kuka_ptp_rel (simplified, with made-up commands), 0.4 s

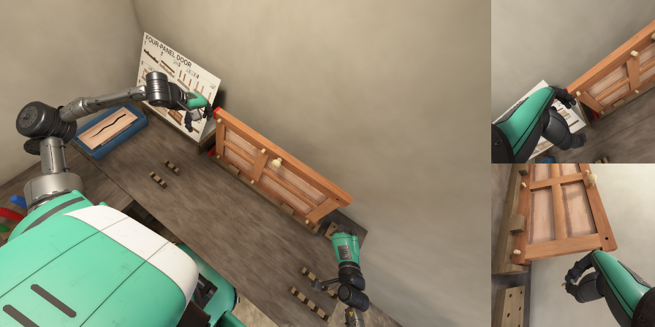R joints 106 95 -121 114 -78 0 115, 524 -375 211, 74 -17 -66, 50 78 37, 2, tips 15 37 124, 24 51 125, 7 56 125, -10 43 56, -22 42 51. L joints 100 67 -71 117 77 -87 48, 471 236 380, -2 0 -100, -100 2 2, 60, tips 15 -9 124, 24 -85 125, 6 -84 125, -10 -40 66, -21 -39 60. Torso joints 305. Base. Camera 139 -117 964, 45 21 -87, 59 -80 12

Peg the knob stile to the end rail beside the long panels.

R: PTP_REL {A1 -6.70, A2 2.21, A3 4.69, A4 7.28, A5 -14.45, A6 -12.30, A7 0.97}
R: GRIP(0.0)
L: PTP_REL {A1 -0.08, A2 0.02, A3 -0.06, A4 0.00, A5 -0.06, A6 0.09, A7 0.00}
L: GRIP(60.5)
